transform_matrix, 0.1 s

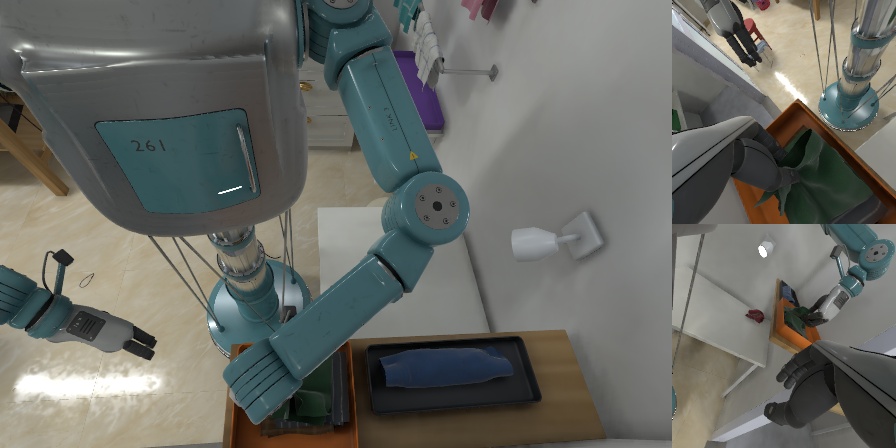R 304 -163 399, 4 7 -100, 53 85 8, 33, tips 15 23 125, 21 71 126, 4 71 125. L 435 83 427, 9 49 -87, 14 85 50, 0, tips 15 -35 126, 21 -48 125, 4 -47 125. Base. Camera 506 111 1079, -48 18 -86, 22 97 8
right matrix: -0.848 0.528 0.043 0.304 0.529 0.845 0.073 -0.163 0.002 0.084 -0.996 0.399; gripper: 0.033; thumb: 0.015 0.023 0.125; index: 0.021 0.071 0.126; middle: 0.004 0.071 0.125
left matrix: -0.987 0.139 0.087 0.435 0.163 0.854 0.494 0.083 -0.006 0.501 -0.865 0.427; gripper: 0.000; thumb: 0.015 -0.035 0.126; index: 0.021 -0.048 0.125; middle: 0.004 -0.047 0.125
base: 0.000 0.000 0.000

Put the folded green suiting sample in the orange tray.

right thumb: 0.015 0.023 0.124; index: 0.021 0.071 0.125
left matrix: -0.987 0.138 0.087 0.435 0.163 0.854 0.494 0.083 -0.006 0.501 -0.865 0.427; gripper: 0.026; thumb: 0.015 -0.024 0.125; index: 0.021 -0.069 0.126; middle: 0.004 -0.071 0.127
